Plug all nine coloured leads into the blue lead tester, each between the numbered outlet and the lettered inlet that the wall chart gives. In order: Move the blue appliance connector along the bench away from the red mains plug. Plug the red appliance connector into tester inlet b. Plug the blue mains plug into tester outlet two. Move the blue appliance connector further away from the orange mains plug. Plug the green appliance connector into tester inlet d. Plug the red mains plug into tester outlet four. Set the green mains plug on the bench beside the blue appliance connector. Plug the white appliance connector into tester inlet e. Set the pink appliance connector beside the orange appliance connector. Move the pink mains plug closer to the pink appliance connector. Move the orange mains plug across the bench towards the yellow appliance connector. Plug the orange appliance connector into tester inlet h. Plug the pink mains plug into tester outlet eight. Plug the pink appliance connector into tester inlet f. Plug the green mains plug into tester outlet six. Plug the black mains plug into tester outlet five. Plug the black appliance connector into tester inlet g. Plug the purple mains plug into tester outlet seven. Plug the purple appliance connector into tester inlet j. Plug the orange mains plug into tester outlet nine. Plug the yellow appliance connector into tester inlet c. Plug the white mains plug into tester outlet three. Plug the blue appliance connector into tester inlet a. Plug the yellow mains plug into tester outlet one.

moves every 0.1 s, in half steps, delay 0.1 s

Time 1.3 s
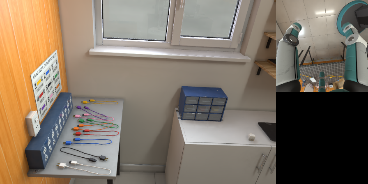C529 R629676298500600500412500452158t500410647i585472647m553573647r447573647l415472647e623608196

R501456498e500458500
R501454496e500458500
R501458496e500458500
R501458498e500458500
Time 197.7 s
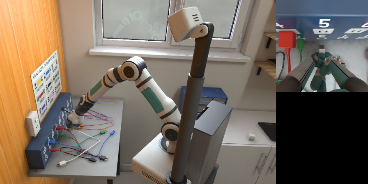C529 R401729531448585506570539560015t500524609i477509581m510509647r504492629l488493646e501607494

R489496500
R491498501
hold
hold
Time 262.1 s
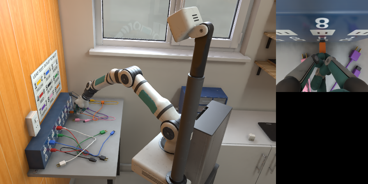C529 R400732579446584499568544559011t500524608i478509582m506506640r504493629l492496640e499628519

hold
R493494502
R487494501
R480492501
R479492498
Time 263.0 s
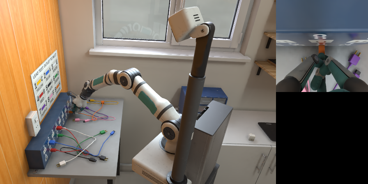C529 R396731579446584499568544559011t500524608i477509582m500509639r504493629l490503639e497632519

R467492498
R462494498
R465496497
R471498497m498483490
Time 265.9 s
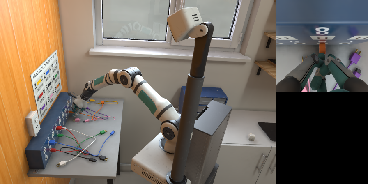C529 R397732579446584500568544559022t500524609i477509582m515520646r504493629l477492647e498629519

hold
R511484500
R520468497
R531446491501496498500m500499500
R541432482500490496500
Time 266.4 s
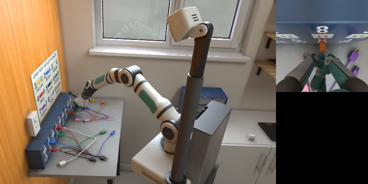C529 R399729579445584500568544559022t500524610i477509581m515520646r504492628l477492647e500626518

R554436467500484496500
R562454456500482496500
R552486456500482496500
R533516465500484496500
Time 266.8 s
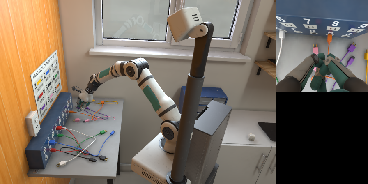C529 R410716572448585495562542566022t500524608i478509581m515520646r504492629l477492647e507613513

R514534482500490496500
R502532494
R500520500
hold
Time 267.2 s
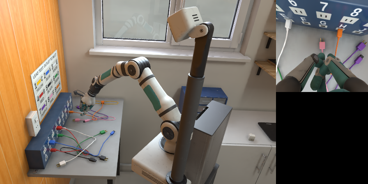C529 R414722567451587491558540571022t500524609i477509581m515520646r504492628l477492647e507613513

hold
R493506497
R482520497500498500500
R475534497499496502500
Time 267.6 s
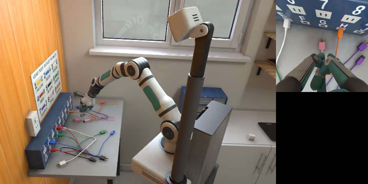C529 R413723567451587491558540571022t500524609i478509581m515520646r504492629l477492647e506614513

R474540494499496502500
R481536495
R486530497
R494522498
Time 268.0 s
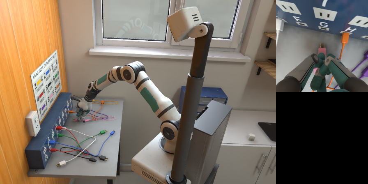C529 R407732566451587489556541572022t500524609i478509581m515520646r504492629l477492647e502621515

R498512499
hold
R503500499
hold
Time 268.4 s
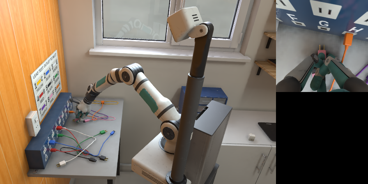C529 R406735566451586489556541572022t500523610i477509581m515520646r504492628l477492647e500623516

hold
Rm493492500l510503500
Rm489486494l516506494
Rm487483488l521507488
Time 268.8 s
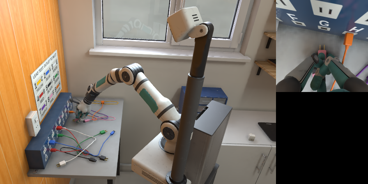C529 R406735565451586489556541572019t500524609i478509581m512516647r504492629l481494647e500623516

Rm487483487l520508487
Rl519510487
Rl518512487
Rm485487489
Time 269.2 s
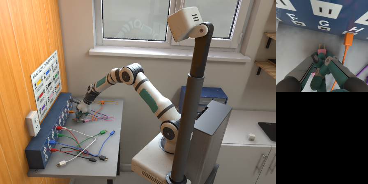C529 R406735565451586489556541572017t500524609i478509581m513511645r504492629l485492645e500623516

hold
hold
R508484512
R516464525
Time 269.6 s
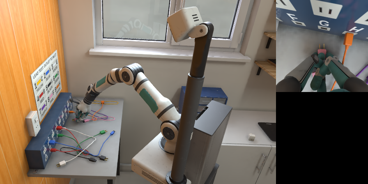C529 R406735566451586489556541572017t500524609i477509581m513511645r504492629l485492645e500623516

R519434535501510498500
R516412541501520496500
R509406542501524496500
R501418541500524496500
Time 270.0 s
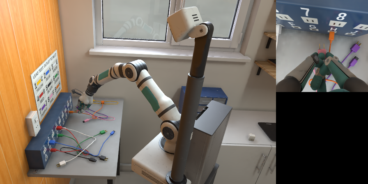C529 R410720574451587495564539566017t500524608i478509582m513511645r504493629l485492645e505618515

R483460528500518496500
R470502510501512496500
R472516500
R484508498
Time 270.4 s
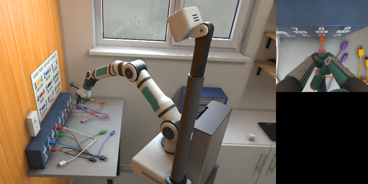C529 R405714579454589501573537558017t500524608i477509582m513511645r504493629l485492645e504618515

R496504499
hold
hold
R491496501499500497500
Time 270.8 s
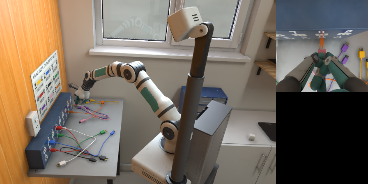C529 R404715579454589501573537558017t500524609i477509581m513511645r504492628l485492645e502620515

R480494501498500495500
R479498498500500494500
R485498501
R487496499
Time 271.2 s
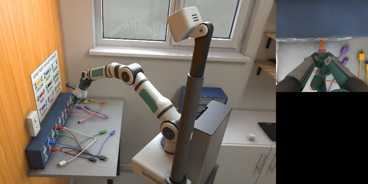C529 R400715579457590501574535558017t500524608i478509582m513511645r504493629l485492645e500623516

R490496498
R492496499
R494498500498500499500
R492498499
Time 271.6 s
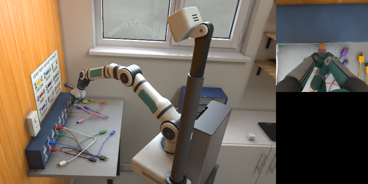C529 R397715579457590501574535558017t500524609i477509581m513511645r504493629l485492645e498625516

R492498499
hold
hold
hold
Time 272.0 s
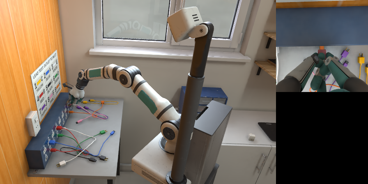C529 R396714579458591500574535557017t500524608i478509582m513512645r504493629l485493645e497627516

R498498499
R496496500501500503500
R496496499501500515500
R499498497499500530500
R503498499499500536500
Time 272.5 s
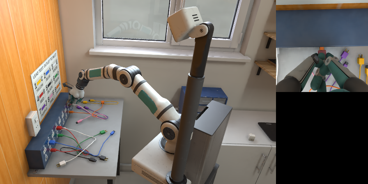C529 R395714579454589500573538557018t500524609i477509582m512513646r504493629l484495645e498626516

R503498499500500534500
R500496500498500532500
R500496500498500532500
R500498500500500532500
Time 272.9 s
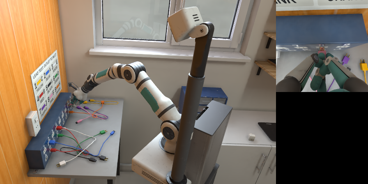C529 R395714579433575500561555557018t500524610i477509581m512514646r504492628l484495645e503621517

R500498500499500530500
R496496500499500519500
R489496500r506495492
R486494499r509492486
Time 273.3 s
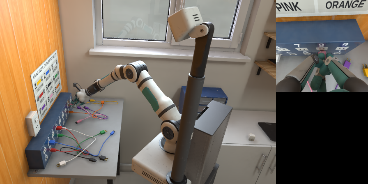C529 R395714579421561499550565557018t500524608i478509581m512514646r504492629l483496645e505620518

R487494499501500503500r511490481
R489494500r512491481
Rl521506487
R492496499m488483488r506494491
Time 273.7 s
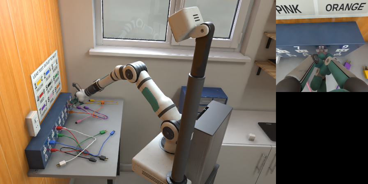C529 R394713579420561499550566557019t500524608i477509581m511515646r505492627l482497645e504621518

hold
hold
Rm499499498r503497496l503501498
Rm506509499l490497499
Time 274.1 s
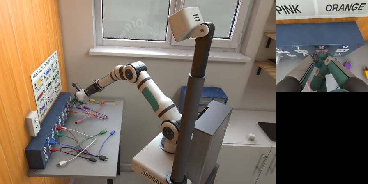C529 R394713579420561499550566557018t500524610i477509581m511515646r505492627l482497645e504621518

Rr504497495l490497499
Rm507509499r506495492l490496499
Rm502502501r505496493l498498501
Rm499498502l503499502
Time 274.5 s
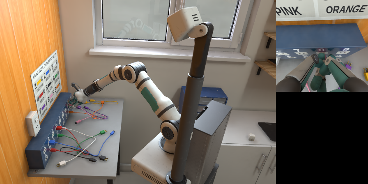C529 R392713579420560499549566557024t500524608i478509581m516523645r504492629l473494644e504622518

Rm497496502r504496494l505499502
hold
hold
R513502501500500494500
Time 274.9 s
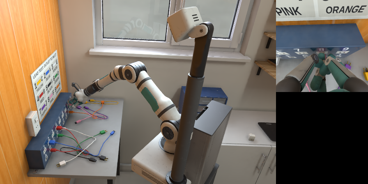C529 R392713579420560500549566557023t500524609i477509581m515521647r504492628l476493646e504621518

R523504500502498490500
R526504499502498488500
R526508499502498488500
R526510499502498488500
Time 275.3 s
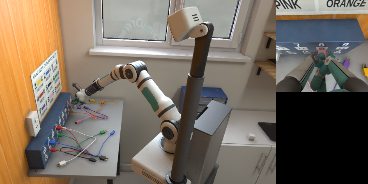C529 R396715579424565499553562558022t500524608i478509581m515520647r504492628l476493646e505620518

R525510501502498488500
R515504499501500492500
R506500500
hold
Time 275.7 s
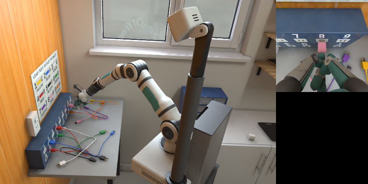C529 R400717579429571500557557559022t500524609i478509581m515520647r504492629l476493646e506619517

hold
R503498499m494491500l510503500
Rm490486495l516505495
Rm487482488l521507488
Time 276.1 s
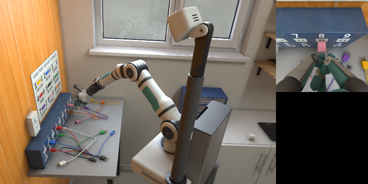C529 R400717579430571500557557559021t500524610i477509581m513519647r504492628l478493647e506619517

Rm487483487l520506487
Rm488484485l519506485
Rm488485485l518507485
Rm487485485l518508485
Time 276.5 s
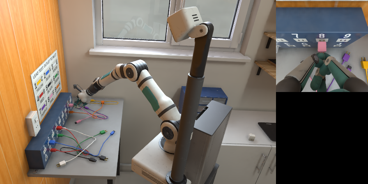C529 R400717579430571500557557559011t500524609i478509581m506505641r504492628l493496640e506619517

Rm487486484l517508484
hold
hold
R494496500
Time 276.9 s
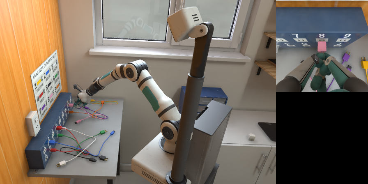C529 R400717579430571500557557559011t500524607i478509581m506504640r504492628l494495640e506619517

R487496499
R481494499m487486484l517508484
R477494498m486487484l517509484
R473494498l517509484
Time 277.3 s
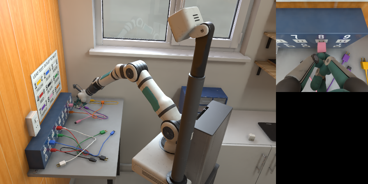C529 R399717580430571500557557559010t500524609i477509581m504505639r504492628l493497639e505620518

R469494497
R465494495l518505485
R467496496
R463494496
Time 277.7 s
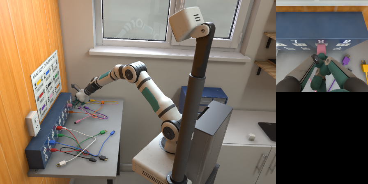C529 R397716580430572500558557559012t500524608i478509581m500510638r504493629l489502638e503621518

R457494496
R453496495
R450496496
hold
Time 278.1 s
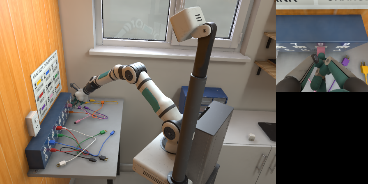C529 R395715580431572499558556559016t500524609i477509581m495515637r504492628l484507637e502623518

R458502497
R475504497
R495506496
R512506496l519497492
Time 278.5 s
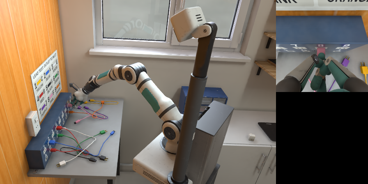C529 R395715580431572499558556559018t500524608i477509581m494516637r504492628l483508637e502623518

R521504495
R515500495
hold
hold
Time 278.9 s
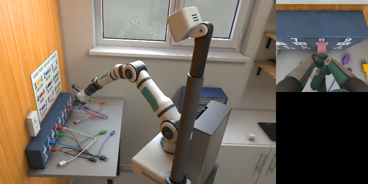C529 R398717579430571500557557559011t500524608i478509582m502507638r504492628l490498638e504620517

R503496497
Rm502499504l499499505
Rm512513508l486495508
Rl487495507
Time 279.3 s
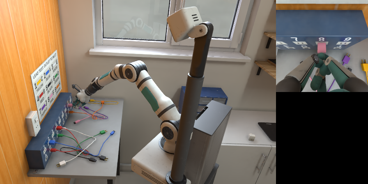C529 R398717579430571500557557559011t500524609i477509581m503507640r504492628l490497640e505620517

hold
hold
hold
hold
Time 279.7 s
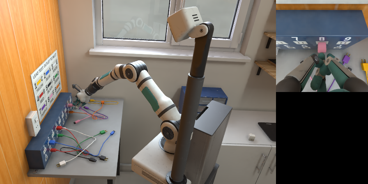C529 R398717579430571500557557559021t500524608i478509582m514519647r504493629l477493647e505620517

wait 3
R511482500
R522464498500496500500
R536446486500480494500
R548442471501462486500
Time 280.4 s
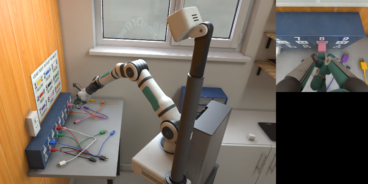C529 R400713579430571499556557560022t500524609i477509581m514520647r504492629l477493647e507617517

R555470457504450478500
R556510451507442477500
R537550461509442478500
R516574476508446479500
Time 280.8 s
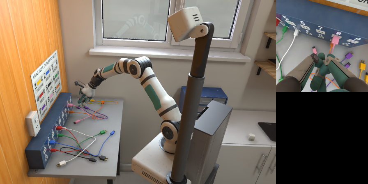C529 R412708570444580479539548579022t500523610i478509581m514520647r504492628l477493647e510613516

R501568486505464487500
R497546490504484495500
R502520494
R503504499500498500500
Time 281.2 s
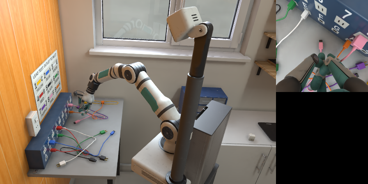C529 R413722566460586470521541589022t500524609i478509581m514520647r504492629l477493647e503623519

hold
hold
hold
R497508492500504500500
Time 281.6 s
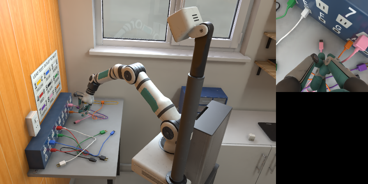C529 R413723566460586469520541589022t500524610i477509581m514520647r504492628l477493647e503624520

R489520485500508500500
R484534481500514500500
R482540480500518500500
R485538483500514500500
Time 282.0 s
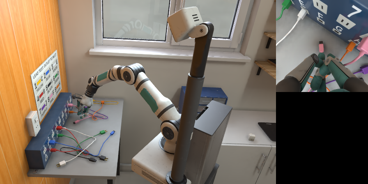C529 R411727563458586472525541588022t500524608i478509581m514520647r504492629l477493647e502624519

R491532490
R496524494500502500500
R499514497
R501504498
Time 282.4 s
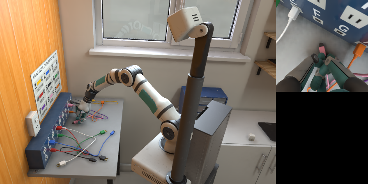C529 R408735561457587475531541586022t500524609i477509581m514519647r504492628l477493647e499627518

hold
hold
hold
R492500499
R482500495
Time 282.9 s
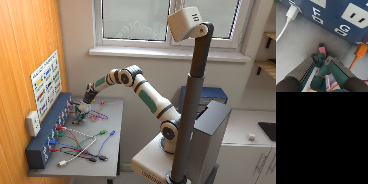C529 R407736561457587475531541586022t500524608i478509581m514519647r504492629l477493647e499627518

R487498495
R496498499m500501501l499500500
Rm501502501l498500500
hold
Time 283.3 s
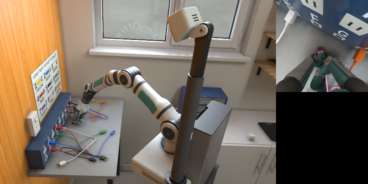C529 R405736560457587475531541586021t500524610i477509581m514519646r504492628l477492646e497629518

Rm500500501l507503500
Rm493492500l510503500
Rl510503500
hold
Rm497496500l502501500
